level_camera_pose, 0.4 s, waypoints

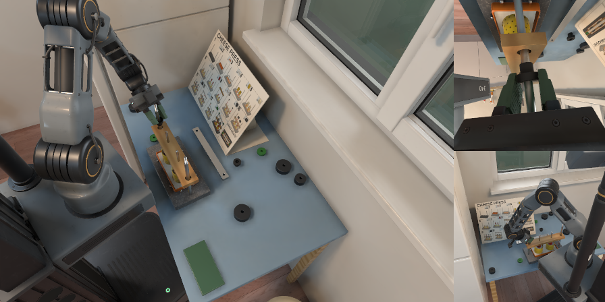R -210 778 696, 49 71 -51, 72 0 70, 27. Base. Camera 965, 2 81 59, 100 -3 0
R447694424549571449572500570027 B500500500

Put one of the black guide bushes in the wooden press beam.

R447697424549571449572500570001
